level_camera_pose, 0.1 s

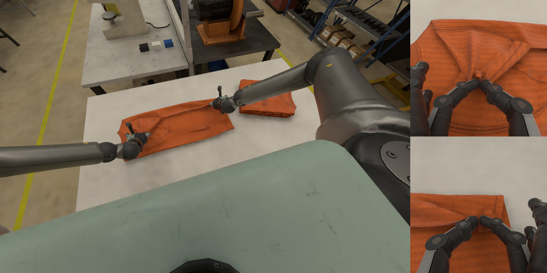R 66 689 584, -20 71 68, 96 0 29, 0, tips 0 -9 145, 23 77 145, 0 8 147, -23 78 145. L -352 687 353, -20 71 68, 96 -1 29, 0, tips 0 10 145, 23 -78 145, 0 -6 148, -23 -78 145. Base. Camera 740, 0 90 44, 100 0 0
R517672396480571568596500529000t500500500i500500500m500500500r500500500 L412672338480571568596499529000t500500500i500500500m500500500r500500500 B500500500

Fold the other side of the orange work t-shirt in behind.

R517673396479570568596500529000t500514493i500501500m500478489r500501500 L412673337480570568596499529000t500485493m500522488r500499500
